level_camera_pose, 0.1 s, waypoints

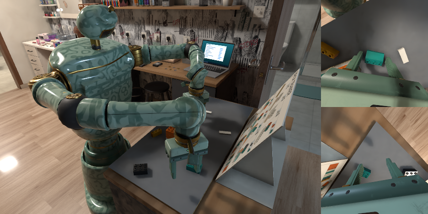R 54 471 407, -1 100 0, -96 -1 -28, 66. L 140 517 777, -1 100 1, 95 1 32, 66. Base. Camera 544, -2 51 86, 100 5 0
R513618352499600500404499472066 L535629444499600501595501532066 B500500500

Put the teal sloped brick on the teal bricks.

L535629444500600501595500532014
